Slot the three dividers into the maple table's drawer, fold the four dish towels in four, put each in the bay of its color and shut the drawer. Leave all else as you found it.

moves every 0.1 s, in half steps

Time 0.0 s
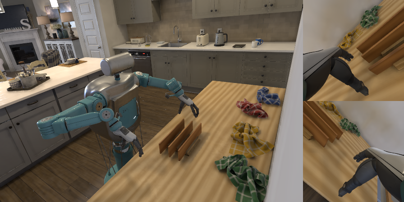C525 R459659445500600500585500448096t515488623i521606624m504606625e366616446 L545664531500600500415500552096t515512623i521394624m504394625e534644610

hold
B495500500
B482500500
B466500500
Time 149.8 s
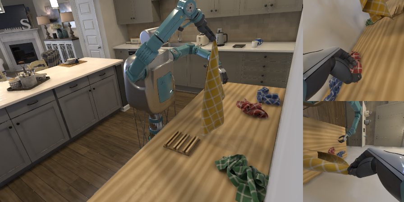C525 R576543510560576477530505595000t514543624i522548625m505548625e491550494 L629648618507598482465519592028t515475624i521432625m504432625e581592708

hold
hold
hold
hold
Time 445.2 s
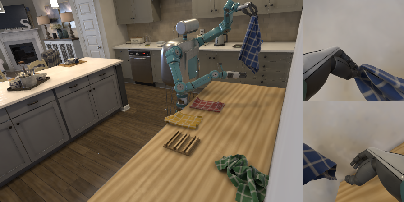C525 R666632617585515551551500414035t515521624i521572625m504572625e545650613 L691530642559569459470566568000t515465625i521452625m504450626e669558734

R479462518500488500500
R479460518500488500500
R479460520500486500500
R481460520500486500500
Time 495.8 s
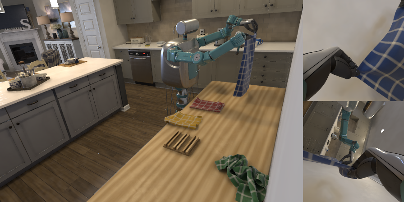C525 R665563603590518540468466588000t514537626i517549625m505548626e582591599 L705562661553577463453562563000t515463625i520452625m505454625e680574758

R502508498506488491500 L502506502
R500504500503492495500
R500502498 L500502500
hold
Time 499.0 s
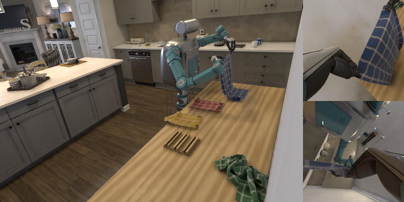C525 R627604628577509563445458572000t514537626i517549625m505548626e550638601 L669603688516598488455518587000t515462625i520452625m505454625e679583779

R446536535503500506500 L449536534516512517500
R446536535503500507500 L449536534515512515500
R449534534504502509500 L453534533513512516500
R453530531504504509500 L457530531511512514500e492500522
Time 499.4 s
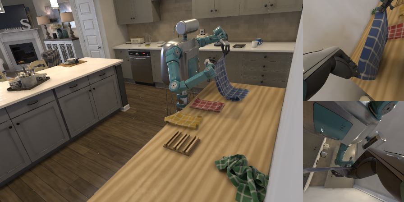C525 R616612636577512562449453572000t514537626i517549625m505548626e536645606 L658611696504600497461505592000t515462625i520452625m505454625e678585782

R466522523503504507500 L468522522508508511500e495500517
R478514514 L478512514505506507500
R491506506 L491506506
R498502500 L498502502
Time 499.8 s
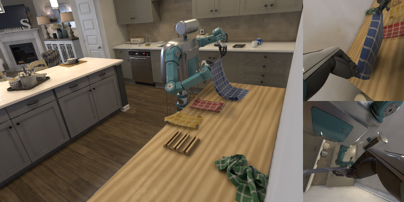C525 R612614639578513561451451572000t514537626i517549625m505548626e528647608 L654614698500600500465500594000t515462625i520451625m505453625e677585785

hold
hold
hold
hold
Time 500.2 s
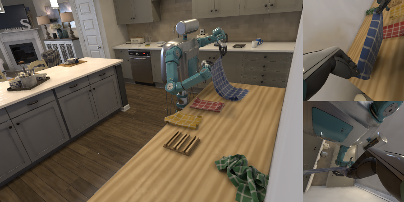C525 R612614639578513561451451572000t514537626i517549625m505548626e528647608 L654614698500600500465500594000t515462625i520451625m505453625e677585785

hold
R498500498
hold
R500502498500500502500
R500504500501502504500 L502504500
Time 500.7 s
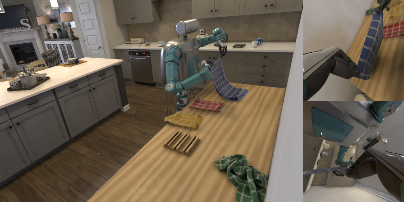C525 R612614638578513561452450572000t514537626i517549625m505548626e528647608 L654614698500600500465500594000t515462625i520451625m505453625e677585785

R502508498501504508500e485494497 L502510498
R502518498502508512500e475492499 L503520495
R503526495503512518500e470494502 L505528493
R503530495502514522500 L505534493
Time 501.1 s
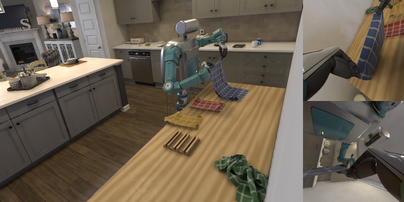C525 R613619638580520556462444574000t514537626i517549625m505548626e524646608 L655618697500600500465500594000t515462625i520452625m505453625e677587785

R505532495503516524500 L507536493
R506532497503516526500 L507536493
R506532497504516524500 L507534493
R505530495504516522500 L505532493
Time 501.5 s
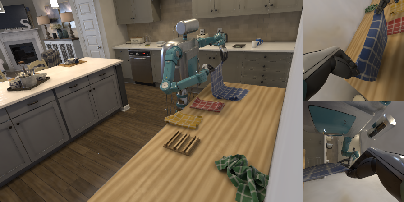C525 R614626637581533548481437576000t514537626i517549625m505548626e518644609 L656626696500600500465500594000t515462625i520452625m505453625e677591784

R504526497502514520500 L505528493
R504520497501508514500 L503522495
R502512498501504508500 L502512498
R500506498501502504500 L502506500
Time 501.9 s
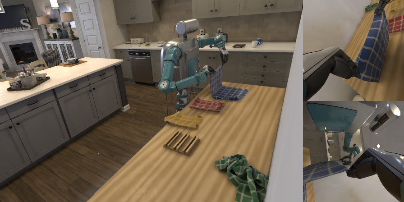C525 R615630636581540543492435576000t514537626i517549625m505548626e514643609 L657630695500600500465500594000t515462625i520452625m505453625e677593784

R500500500500502502500 L500502500
hold
R500500500
hold
hold
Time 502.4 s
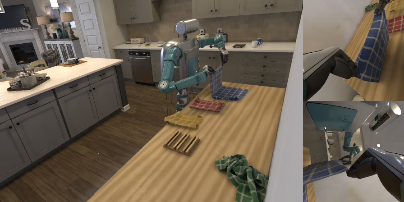C525 R615630636581540543492435576000t514537626i517549625m505548626e514643609 L657630695500600500465500594000t515462625i520452625m505453625e677594784

hold
hold
hold
R503502495501502504500 L507502493
R508506488502504510500 L515508483
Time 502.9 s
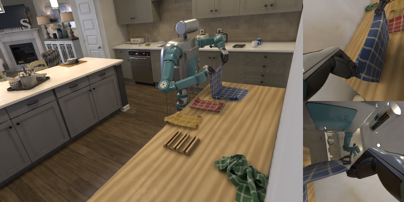C525 R615630636581541543493435575000t514537626i517549625m505548626e514643609 L657630694500600500465500594000t515462625i520452625m505453625e677594784

R516512479503510516500 L525514471
R525516471506514521500e504482481 L535520459
R532524467506514523500 L542528455500498502500
R538530466504510524500 L545534457502496502500
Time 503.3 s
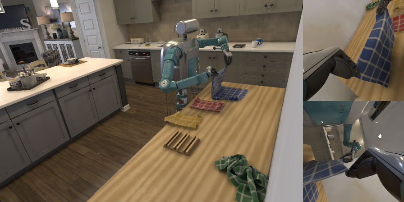C525 R620634630577551538509432573000t514537626i517549625m505548626e516640605 L664634686499600501464499593000t515462625i520452625m505453625e679597778

R540534466504510522500 L545538459502494502500
R540536466504510522500 L543540459502494502500e506514466
R541540468502508522500 L544542463502494502500e504512469
R541542470502506520500 L542544465503492504500
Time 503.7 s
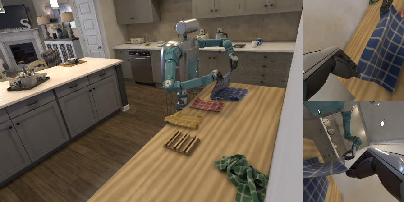C525 R629643623571562535524433570000t514537626i517549625m505548626e524639602 L673643678497600503460496592000t515462625i520452625m505453625e680600770

R541546472502506520500 L541548468503490504500
R541546472501506518500 L539550468503490504500
R539548472501506518500 L537550471505490505500
R538550474502504520500 L536552473505492505500
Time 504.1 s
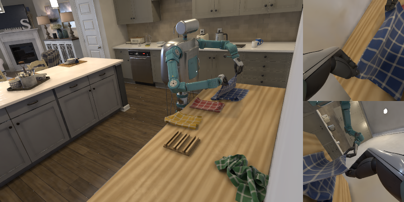C525 R636652617564569534535435568000t514537626i517549625m505548626e534640602 L681652672494600505455492589000t515462625i520451625m505453625e681605762

R536548475502504520500 L534550475505492505500
R534546477501504518500 L532550476505492505500
R531546480501504518500 L530546476505492507500
R529544480501504518500 L528546478507494507500
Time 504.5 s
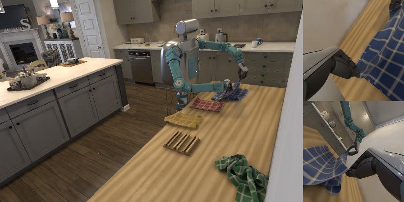C525 R643663612554577534545439565000t514537626i517549625m505547626e544640602 L688663666489599509450486586000t515462625i520451625m505453625e680609755

R529542480501502518500 L527544481507494507500
R527540483501502518500 L525542481507494507500
R524536485501502516500 L523538483505496507500
R522534486501502514500 L519534484505498507500
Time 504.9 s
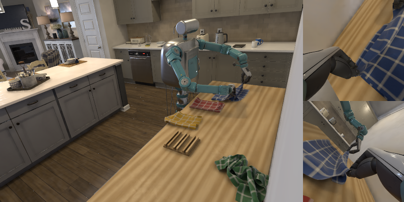C525 R649673608543583535554445563000t514537626i517549625m505547626e555638603 L694673662481597515448477582000t515462625i520451625m505453625e678612746

R520532488500502512500 L518532486505498505500
R518530486500502512500 L518530486505498505500
R516526489500502512500 L516528487505498505500
R516524489500500510500 L514526489505498503500
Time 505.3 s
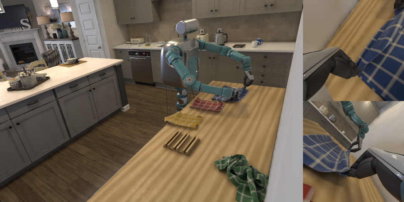C525 R653679605536586535560450562000t514537626i517549625m505547626e564636605 L697679659477595519448472580000t515462625i520451625m505453625e675615738

R514522489501500508500 L513522491502498502500
R511518492501500506500 L511518492
R507514497 L507514495500500500500
R504508497498500502500 L504508497
